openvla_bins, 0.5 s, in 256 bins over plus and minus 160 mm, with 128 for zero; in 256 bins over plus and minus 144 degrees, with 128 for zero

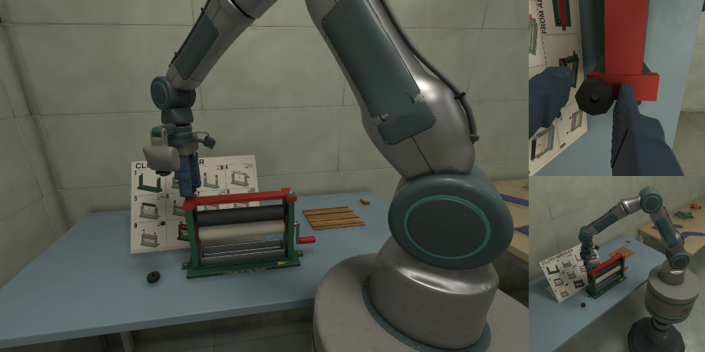R -205 42 652, 2 94 33, -13 33 -93, 42. Base. Camera 481, -2 -94 -33

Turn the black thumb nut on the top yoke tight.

133 127 132 127 109 121 72 128 128 128
